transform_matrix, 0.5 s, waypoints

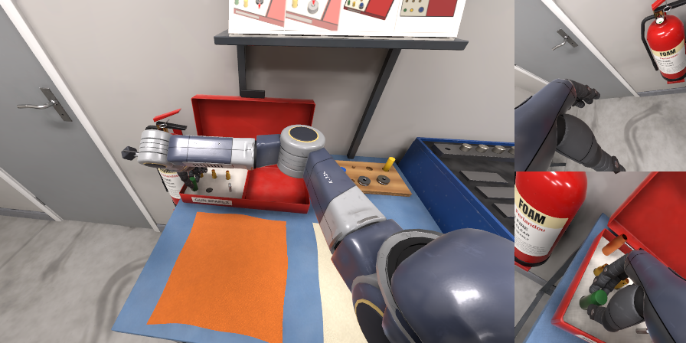R 596 -20 910, 0 0 -100, 86 -51 0, 12, tips 15 31 124, 24 58 126, 6 57 125, -10 43 56, -22 42 51. L 495 321 1177, 0 0 -100, -100 0 0, 96, tips 15 12 123, 21 -106 124, 4 -106 125, -13 -107 122, -28 -104 102. Base. Head -24 42. Camera 111 -33 1350, 68 -30 -67, -41 -91 0
right matrix: 0.507 0.862 -0.002 0.596 0.862 -0.507 -0.003 -0.020 -0.004 0.000 -1.000 0.910; gripper: 0.012; thumb: 0.015 0.031 0.124; index: 0.024 0.058 0.126; middle: 0.006 0.057 0.125; ring: -0.010 0.043 0.056; little: -0.022 0.042 0.051
left matrix: 0.000 -1.000 -0.003 0.495 -1.000 0.000 -0.002 0.321 0.002 0.003 -1.000 1.177; gripper: 0.096; thumb: 0.015 0.012 0.123; index: 0.021 -0.106 0.124; middle: 0.004 -0.106 0.125; ring: -0.013 -0.107 0.122; little: -0.028 -0.104 0.102
base: 0.000 0.000 0.000
head: -0.418 0.734

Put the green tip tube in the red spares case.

right matrix: 0.508 0.861 -0.002 0.596 0.861 -0.508 -0.002 -0.019 -0.002 -0.001 -1.000 0.907; gripper: 0.013; thumb: 0.015 0.029 0.124; index: 0.024 0.059 0.126; middle: 0.006 0.059 0.125; little: -0.021 0.041 0.051
left matrix: 0.000 -1.000 -0.003 0.495 -1.000 0.000 0.000 0.321 0.000 0.003 -1.000 1.177
